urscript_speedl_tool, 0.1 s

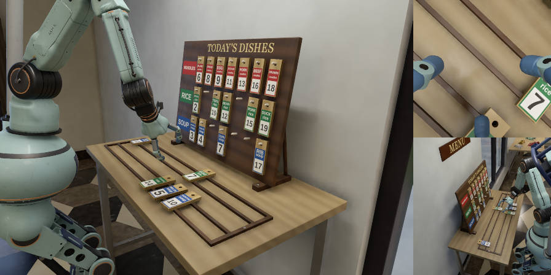R -147 332 984, 22 83 51, 78 17 -60, 84, tips 0 -50 146, 43 25 147, -43 25 147. Base. Camera 1201, 0 29 96, 100 -1 0

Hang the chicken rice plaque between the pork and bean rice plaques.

speedl(in_tool([-0.149, 0.018, -0.031, 0.05, -0.75, -1.39]), a=5)
rq_move(104)
set_thumb([0.000, 0.000, 0.000])
set_index([0.000, 0.000, 0.000])
set_middle([0.000, 0.000, 0.000])
set_base([0.000, 0.000, 0.00])
